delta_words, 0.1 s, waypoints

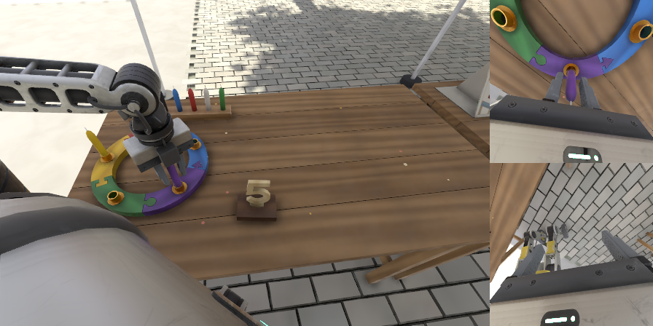R 439 170 -32, 0 100 0, 85 0 -52, 110. L -160 381 283, 0 100 0, 78 0 63, 32. Base. Head 31 50. Camera 456, 0 77 64, 100 0 0

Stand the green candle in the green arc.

R right 0 L up 50 tipaway 1 B500500500 E501501
